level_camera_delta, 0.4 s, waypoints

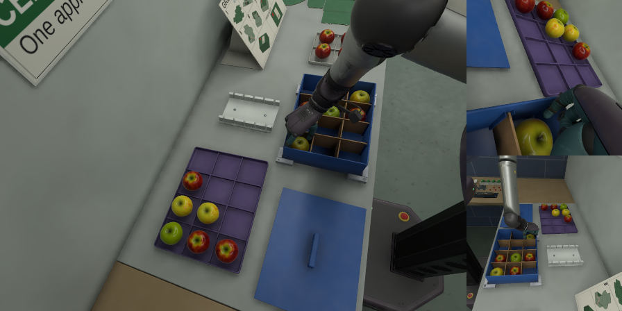R 119 710 433, -2 100 0, -90 -2 -44, 41, tips 15 9 125, 15 86 126, 6 44 63, -10 42 56, -22 42 51. Base. Camera 770, -11 87 49, 99 13 0

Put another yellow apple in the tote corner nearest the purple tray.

R482452495500500500508t499494500i501505500m500500500r500500501l500500500
